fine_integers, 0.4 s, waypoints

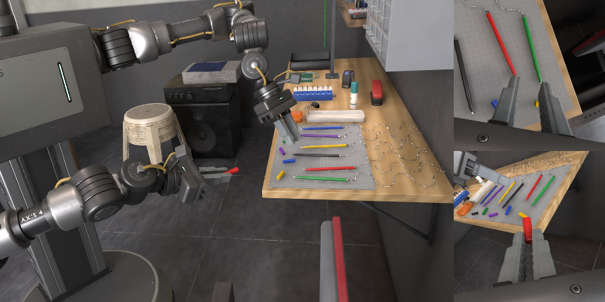R 513 240 96, 16 94 -30, 93 -25 -27, 9. L 519 476 98, 52 7 -85, 13 -99 0, 24. Camera 1111 -234 531, -69 57 -44, 67 74 -9
51339,23964,9567,-16994,-10542,-9767,908,51928,47603,9811,-29788,-1927,-8465,2371

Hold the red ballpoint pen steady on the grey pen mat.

52270,23060,8931,-18909,-7470,-8905,0,54675,50332,8533,-28370,-6285,-8176,2371
